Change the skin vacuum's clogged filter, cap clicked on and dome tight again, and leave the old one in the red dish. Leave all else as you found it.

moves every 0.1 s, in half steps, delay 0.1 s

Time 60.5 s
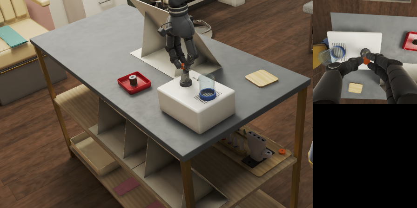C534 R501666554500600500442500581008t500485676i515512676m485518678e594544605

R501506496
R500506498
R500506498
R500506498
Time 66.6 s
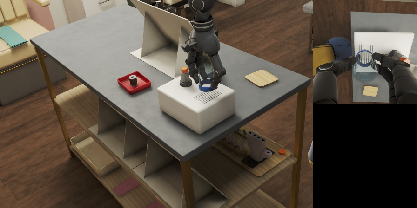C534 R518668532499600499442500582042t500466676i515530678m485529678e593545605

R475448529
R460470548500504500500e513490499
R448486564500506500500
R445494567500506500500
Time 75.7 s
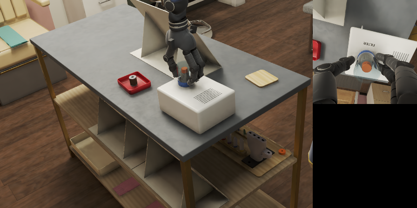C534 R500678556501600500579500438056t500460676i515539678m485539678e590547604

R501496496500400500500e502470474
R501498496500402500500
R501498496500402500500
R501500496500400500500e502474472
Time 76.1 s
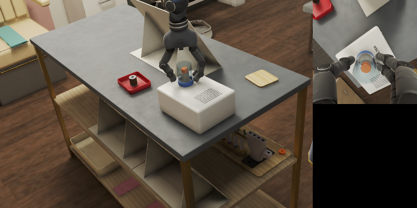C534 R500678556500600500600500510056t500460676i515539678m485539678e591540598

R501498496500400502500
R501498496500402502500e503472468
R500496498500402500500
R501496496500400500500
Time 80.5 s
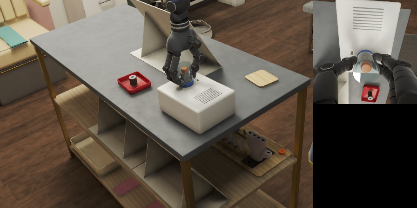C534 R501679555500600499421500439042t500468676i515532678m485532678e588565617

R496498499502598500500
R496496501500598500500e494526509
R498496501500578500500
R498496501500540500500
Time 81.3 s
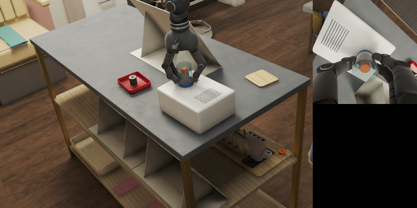C534 R501679555500600499406500534042t500466677i515530678m485531678e587572620

Rt500499500i500501500m500501500e503476488
R500494498500492500500t500498500i500502500m500502500e505476489
R502496500500458500500t500497500i500503500m500503500e507476489
R502496500500424500500t500497500i500504500m500504500
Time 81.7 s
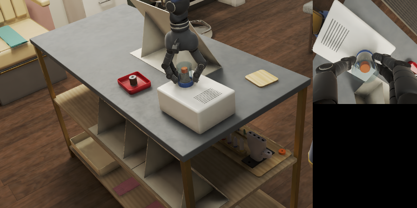C534 R501679555500600500406500534045t500464677i515532678m485532678e588566617

R502498499500408500500t500496500i500506500m500505500
R500498498502406500500t500498500i500505500e503474486
R500498500502406500500i500503500
R499496498500408500500i500501500e504474484
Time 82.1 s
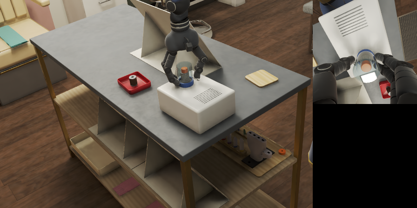C534 R502679556500600500405500468055t500460677i515538678m485537678e589560614

R498498500500408500500m500501500
R500498498500410500500e504476484
R500498498500414500500i500499500
R499496498500414500500e501494496
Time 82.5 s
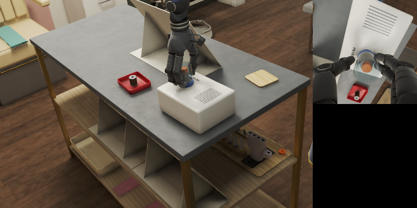C534 R501679556500600500448500414056t500460677i515539678m485538678e590554610

R499498498500410500500
R499498498500404500500
R499498496502402500500e501472478
R499498496502404500500
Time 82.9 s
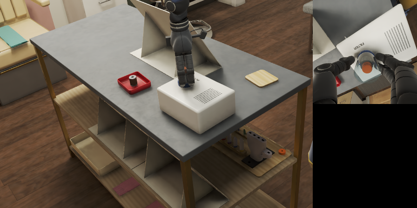C534 R501679556501600500506500400056t500460677i515538678m485538678e590551608

R499498496500402500500e503470476
R499498498500400500500
R500498498500402500500e504472474
R501498496500402500500
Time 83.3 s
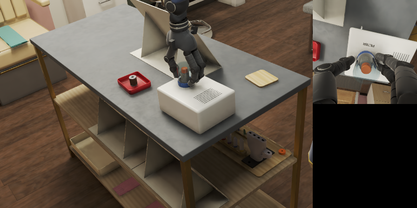C534 R501679556500600500578500438056t500460677i515538678m485538678e590544602

R501498496500402502500e502472474
R501498494500402502500
R501496494500402500500
R501498496500402500500e499476467
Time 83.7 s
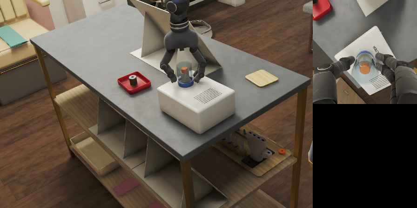C534 R501679556500600500600500508056t500460677i515538678m485538678e591537595

R499498498500402500500
R501498496500402500500
R501498496500402502500e500474465
R501498496500402502500
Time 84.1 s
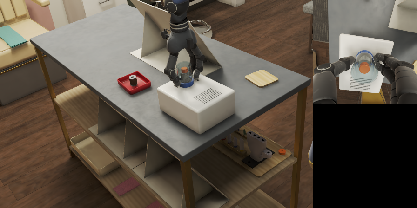C534 R501679555500600500567500574056t500460677i515538678m485538678e591531587

R501496496500402500500
R501498496500404500500e497480460
R500498498500432500500
R502498499500472500500
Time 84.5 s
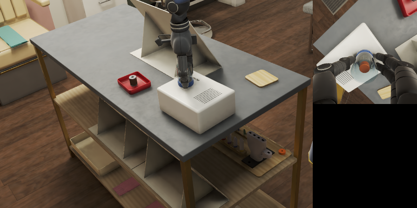C534 R501679555500600500499500600056t500460677i515538678m485538678e591525578

hold
R500498498
Rt500502500i500498500m500498500
Rt500510500i500490500m500490500
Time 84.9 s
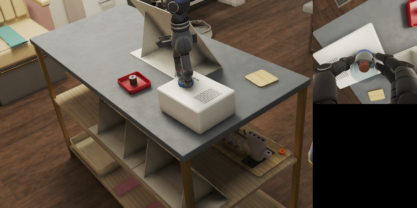C534 R501679556500600500486500599056t500460677i515538678m485538678e592524577

Rt500504499i500497499m500497499e496512518
R501498496500502500500t500511497i500493498m500493498e498518528
R500498500t500517495i500488497m500489497e498520528
R500498500500508500500t500522493i500485496m500486496e497516520
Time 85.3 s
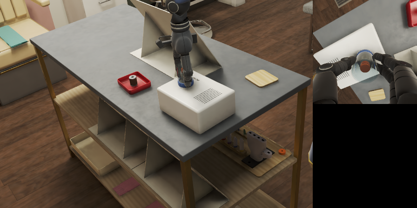C534 R501679555500600499487500599046t500465676i515533677m485533677e592525580

R498496500500516500500m500488497e497512514
R498496500502542500500t500524492i500484496m500485496
R498496500502578500500
R498496500500598500500m500485497
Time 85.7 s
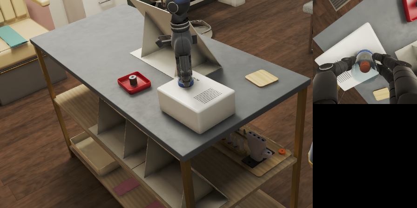C534 R501679555500600500503500600042t500466676i515531677m485530677e592528583

R498496501500602500500
R498498501500602500500e494530536
R498496501500602500500
R498496501500604500500
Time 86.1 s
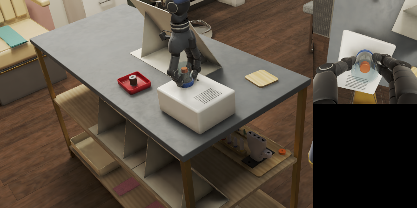C534 R501679555500600500570500571042t500466676i515531677m485530677e591534592

R497496503500600500500e495534532
R499498504500600500500
R499496504502600500500
R499496504502598500500e496532528
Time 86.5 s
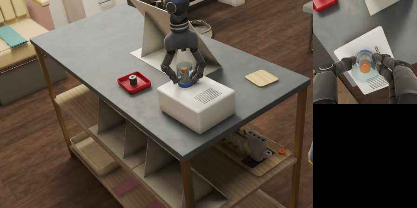C534 R501679555500600499600500503042t500466676i515531677m485530677e591541600

R501498504502598500500
R501496504500600500500e496532526
R501496504500598500500
R503496505502594500500
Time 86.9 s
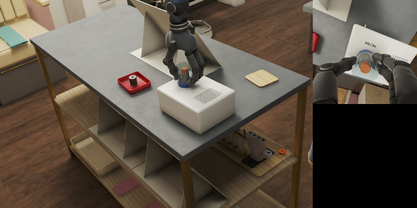C534 R501679555500600499576499435042t500467676i515531678m485531678e590548605

R503496503502590500500e495528519
R503498503502588500500t500522493i500482495m500483495e496514509
R504496501502590500500e497510505
R504496501500594498500
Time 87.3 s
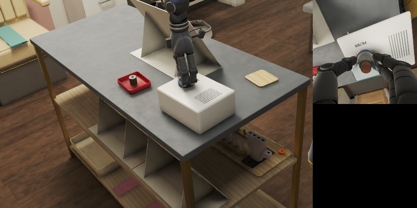C534 R501679555500600499525499403042t500468676i515532678m485531678e590553610

R502498500500596498500e494528515
R502496500502600499500
R502496499502596500500
R502496499500584500500e496524516
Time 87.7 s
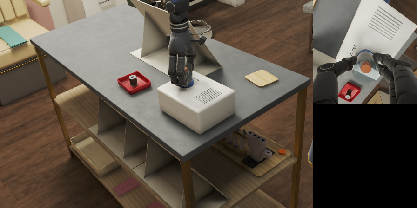C534 R501679556500600499447500415042t500468676i515533678m485532678e589559613

R502496500500570498500e496502499
R500496498502554499500
R500496498502542500500e498504500
R500496500500534500500
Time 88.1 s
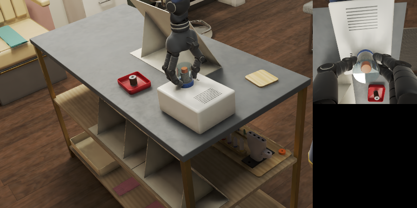C534 R501680556500600500411500454042t500468676i515532678m485532678e589561615

R500496500500530498500
R500496500500524498500e497498497
R500496500500520500500e500488492
R500496500502514500500
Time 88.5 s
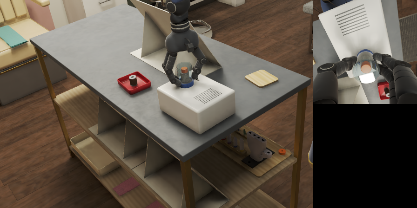C534 R501680556500600499403500474042t500468676i515532678m485532678e589562615

R500496500502510500500e497494493
R498496500500508498500
R500498498500498500500
hold
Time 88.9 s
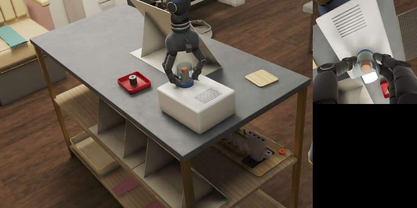C534 R501680555500600500402500481042t500468676i515532678m485532678e589560614

R500498498
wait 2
Rt500514496i500488497m500488497
R500496498t500503499i500497499m500497499
Rt500499500i500501500m500501500
R500492498t500498500i500502500m500502500
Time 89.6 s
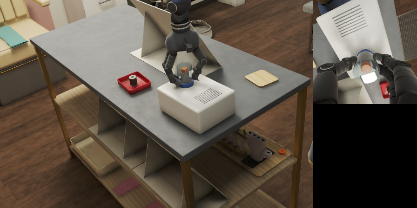C534 R502680555499600499402499479044t500467676i515533678m485533678e590560614

R500472498t500497500i500503500m500503500
R499448498t500495500i500504500m500504500
R501422496t500486500i500514500m500513500
R501410494t500480500i500520500m500520500e521452478
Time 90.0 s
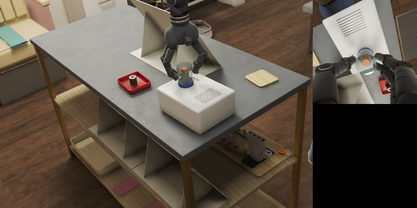C534 R502672556499600499402499479052t500462676i515538678m485537678e591557613

R504410491t500483500i500516500e528426459
R511416488i500508500e531424456
R525430479500500498500
R542446471
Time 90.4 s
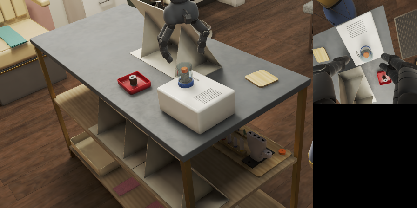C534 R503653554499600500402499479089t500444676i515555678m485555678e598542606

R556460464
R559468460e531478501
R549476464500500498500
R533484473
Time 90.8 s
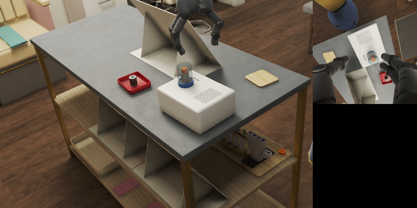C534 R515645547499600500402500479090t500443676i515555678m485555678e606536606

R514492485500500498500
R503496495
R503498497
hold
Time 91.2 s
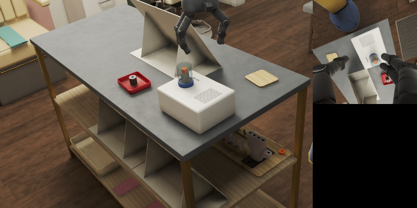C534 R518643544500600501402500479090t500443676i515555678m485555678e608534605

hold
hold
hold
hold
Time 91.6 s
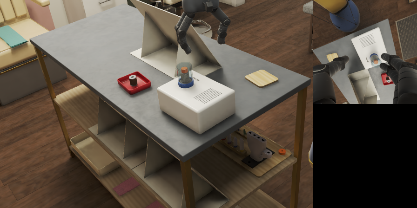C534 R518643544500600500402500479090t500443676i515555678m485555678e608534606

hold
hold
hold
hold
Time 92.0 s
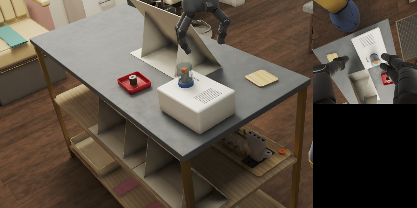C534 R518643544500600500402501479090t500443676i515555678m485555678e608534606

done
